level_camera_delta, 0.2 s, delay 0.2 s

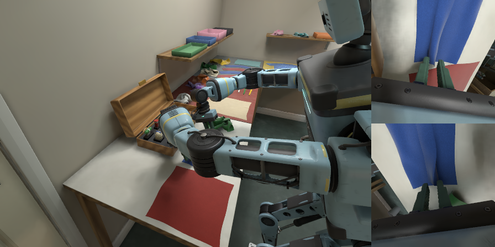R 151 563 782, 36 91 -22, -78 42 46, 18. L 29 562 587, 37 91 -21, 79 -42 -44, 18. Base. Camera 1374, 1 55 84, 100 -3 0

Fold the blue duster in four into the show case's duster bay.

R499498500500500500512 L498498501500500500512
